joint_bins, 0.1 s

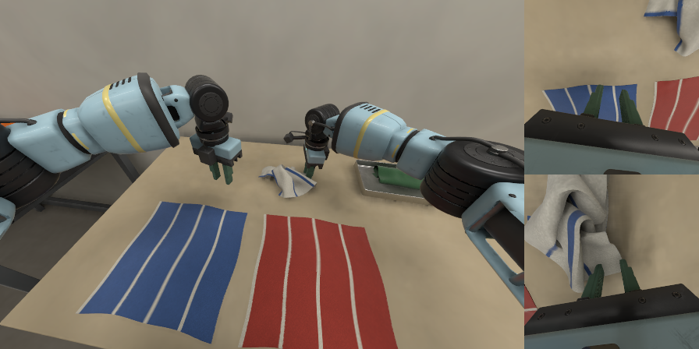R joints 118 17 -96 52 -87 84 -50, 662 -163 864, 0 1 -100, 100 -7 0, 30. L joints 123 25 -86 87 93 -96 36, 549 107 959, 0 0 -100, -45 -90 0, 30. Torso joints 381. Base. Head 0 43. Camera 206 0 1289, 73 0 -68, 0 -100 0

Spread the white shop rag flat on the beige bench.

128 128 128 130 128 128 129 60 128 128 128 128 128 128 128 70 128 128 128 128 128 128
